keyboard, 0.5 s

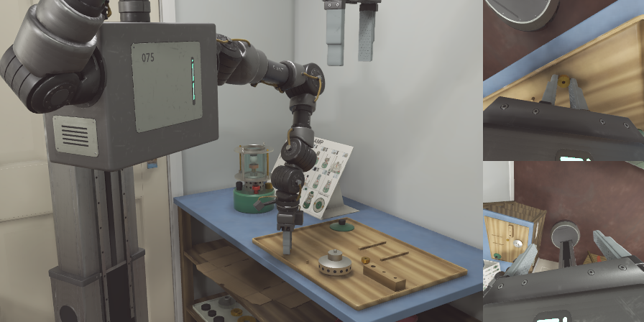R 158 33 784, 0 100 0, -53 0 -85, 110. L 124 614 1466, 0 100 -1, 20 1 98, 23. Base. Camera 639, 0 23 97, 100 2 0

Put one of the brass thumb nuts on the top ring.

L> a6 r41 w21 q5 x3
